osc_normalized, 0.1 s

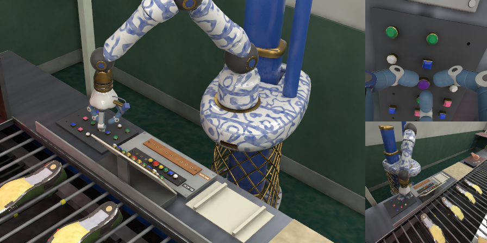R 347 -357 31, -2 -6 -100, 78 -63 2, 22, tips 0 -19 132, 16 10 133, -16 9 133. Base. Camera 1563 471 1068, -75 -34 -57, -42 91 2

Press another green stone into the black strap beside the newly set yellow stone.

[-0.033, -0.099, -0.001, -0.008, 0.004, -0.006, 0.69, 0.000, 0.000, 0.000, 0.000, 0.000, 0.000, 0.000, 0.000, 0.000, 0.000, 0.000, 0.000]
